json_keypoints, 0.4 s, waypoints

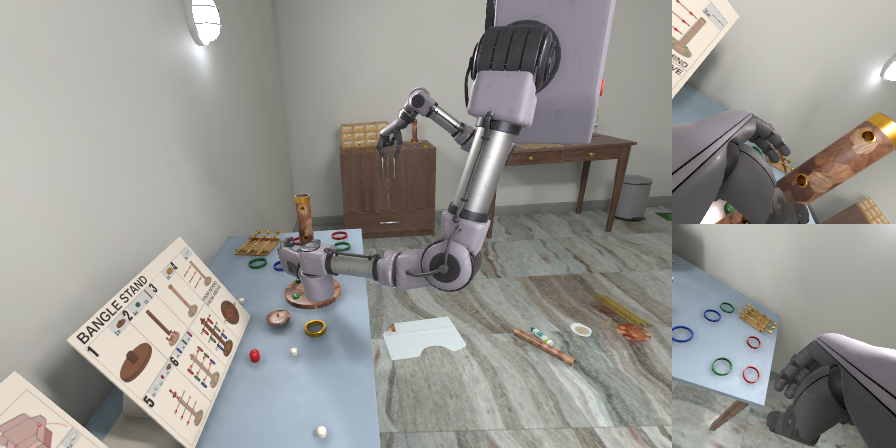R 516 -368 1103, 0 0 -100, 97 26 0, 23, tips 15 28 124, 22 65 126, 5 66 125, -11 40 66, -27 37 60. L 563 152 952, 30 -95 -1, -95 -30 2, 58, tips 15 -10 124, 24 -83 126, 5 -83 125, -11 -40 66, -27 -38 59. Base. Camera -59 912 1380, 51 -78 -36, -85 -52 -7
{"right": {"points": [516.5, -368.2, 1222.6, 495.6, -373.9, 1102.6, 537.1, -362.9, 1102.5], "thumb": [14.7, 27.6, 124.3], "index": [22.1, 65.5, 125.5], "middle": [5.0, 65.5, 125.2], "ring": [-11.3, 40.2, 66.0], "little": [-27.0, 37.4, 59.6]}, "left": {"points": [526.5, 265.9, 953.2, 525.7, 139.7, 952.6, 599.9, 163.3, 951.1], "thumb": [15.2, -10.2, 124.4], "index": [23.7, -82.8, 125.7], "middle": [5.0, -83.3, 125.1], "ring": [-11.3, -40.2, 66.1], "little": [-27.1, -37.6, 59.1]}, "base": [0.0, 0.0, 0.000]}

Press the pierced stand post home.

{"right": {"points": [516.5, -368.3, 1222.6, 495.6, -374.0, 1102.6, 537.1, -363.0, 1102.6], "thumb": [14.8, 27.3, 124.3], "index": [22.2, 65.6, 125.6], "middle": [5.0, 65.7, 125.3], "ring": [-11.3, 40.4, 66.6], "little": [-27.0, 37.6, 60.2]}, "left": {"points": [523.3, 276.1, 953.2, 522.5, 149.9, 952.8, 596.7, 173.4, 951.3], "thumb": [15.3, -9.8, 124.4], "index": [23.6, -83.0, 125.8], "middle": [5.0, -83.0, 125.1], "ring": [-11.3, -40.2, 66.2]}, "base": [0.0, -0.2, 0.000]}
